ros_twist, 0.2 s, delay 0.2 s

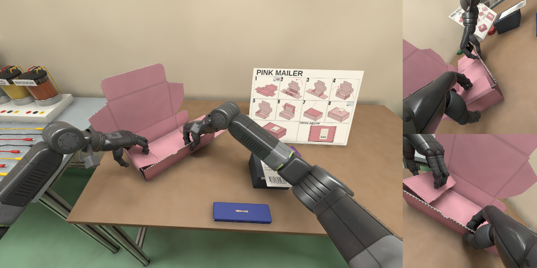R 534 44 50, -12 17 -98, 73 69 3, 0, tips 16 37 124, 21 49 124, 6 49 123, -10 43 55, -22 42 50. L 464 230 72, 10 -11 -99, -68 72 -15, 60, tips 14 -9 124, 24 -84 125, 7 -84 125, -10 -40 66, -21 -39 60. Base. Head 0 42. Camera 85 1 544, 72 0 -69, 0 -100 0

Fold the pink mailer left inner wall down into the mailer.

right_twist: {linear: {x: 0.017, y: 0.016, z: 0.000}, angular: {x: 0.00, y: 0.00, z: 0.00}}
right_gripper: {position: 0.000}
right_thumb: {thumb_x: 0.000, thumb_y: 0.000, thumb_z: 0.000}
right_index: {index_x: 0.000, index_y: 0.000, index_z: 0.000}
right_middle: {middle_x: 0.000, middle_y: 0.000, middle_z: 0.000}
right_ring: {ring_x: 0.000, ring_y: 0.000, ring_z: 0.000}
right_little: {little_x: 0.000, little_y: 0.000, little_z: 0.000}
left_twist: {linear: {x: 0.004, y: 0.001, z: -0.002}, angular: {x: -0.01, y: 0.00, z: 0.00}}
left_gripper: {position: 0.060}
left_thumb: {thumb_x: 0.000, thumb_y: 0.000, thumb_z: 0.000}
left_index: {index_x: 0.000, index_y: 0.000, index_z: 0.000}
left_middle: {middle_x: 0.000, middle_y: 0.000, middle_z: 0.000}
left_ring: {ring_x: 0.000, ring_y: 0.000, ring_z: 0.000}
left_little: {little_x: 0.000, little_y: 0.000, little_z: 0.000}
cmd_vel: {linear: {x: 0.000, y: 0.000}, angular: {z: 0.00}}
head: {pan: 0.00, tilt: 0.00}
